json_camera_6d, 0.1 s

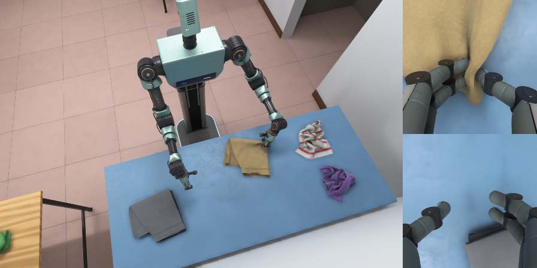R -80 293 1370, 20 48 85, 21 83 -52, 47, tips 0 -33 145, 12 31 146, -12 31 147. L 435 67 1556, -18 53 83, -8 -85 53, 3, tips 0 13 143, 12 -8 146, -12 -7 146. Base. Camera 2301, -4 -40 -91
{"right": {"position": [-0.080, 0.293, 1.370], "rotation": [0.957, -0.283, -0.067, 0.209, 0.828, -0.520], "gripper": 0.047, "thumb": [0.000, -0.033, 0.145], "index": [0.012, 0.031, 0.146], "middle": [-0.012, 0.031, 0.147]}, "left": {"position": [0.435, 0.067, 1.556], "rotation": [-0.980, -0.033, -0.196, -0.077, -0.847, 0.527], "gripper": 0.003, "thumb": [0.000, 0.013, 0.143], "index": [0.012, -0.008, 0.146], "middle": [-0.012, -0.007, 0.146]}, "base": [0.000, 0.000, 0.000]}

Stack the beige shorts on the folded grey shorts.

{"right": {"position": [-0.080, 0.294, 1.370], "rotation": [0.957, -0.283, -0.067, 0.209, 0.829, -0.519], "gripper": 0.047, "thumb": [0.000, -0.033, 0.146], "index": [0.012, 0.031, 0.147], "middle": [-0.012, 0.031, 0.147]}, "left": {"position": [0.427, 0.073, 1.554], "rotation": [-0.980, -0.030, -0.198, -0.081, -0.847, 0.526], "gripper": 0.000, "thumb": [0.000, -0.008, 0.131], "index": [0.012, 0.011, 0.136], "middle": [-0.012, 0.013, 0.135]}, "base": [-0.006, 0.011, -0.006]}
